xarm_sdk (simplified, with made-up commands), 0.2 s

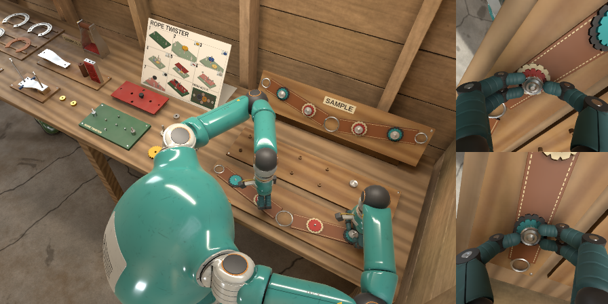R 522 -199 882, -1 0 -100, 37 93 0, 24, tips 0 -24 131, 12 16 132, -12 18 131. L 303 36 881, -2 0 -100, 25 97 -1, 24, tips 0 24 130, 12 -17 131, -12 -19 132. Base. Camera 1 -492 1949, 20 57 -80, 93 -37 -3
right.set_servo_cartesian([522.1, -198.5, 881.6, -179.9, -0.4, 158.3])
right.set_gripper_position(164)
right.move_thumb(0.0, -24.3, 130.8)
right.move_index(11.5, 16.3, 132.0)
right.move_middle(-11.5, 18.0, 131.2)
left.set_servo_cartesian([302.5, 35.5, 880.6, -179.7, -1.0, 165.5])
left.set_gripper_position(165)
left.move_thumb(0.0, 23.7, 130.2)
left.move_index(11.5, -16.8, 131.4)
left.move_middle(-11.5, -18.8, 131.9)
base.move(0.0, 0.0, 0.0)

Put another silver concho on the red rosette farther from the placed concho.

right.set_servo_cartesian([522.1, -198.5, 880.6, -180.3, -0.2, 181.8])
right.set_gripper_position(279)
right.move_thumb(0.0, -35.3, 130.8)
right.move_index(11.5, 30.3, 131.0)
right.move_middle(-11.5, 29.0, 131.2)
left.set_servo_cartesian([302.5, 35.6, 879.6, -180.4, -1.1, 187.5])
left.set_gripper_position(280)
left.move_thumb(0.0, 34.7, 130.2)
left.move_index(11.5, -29.8, 130.4)
left.move_middle(-11.5, -30.8, 130.9)
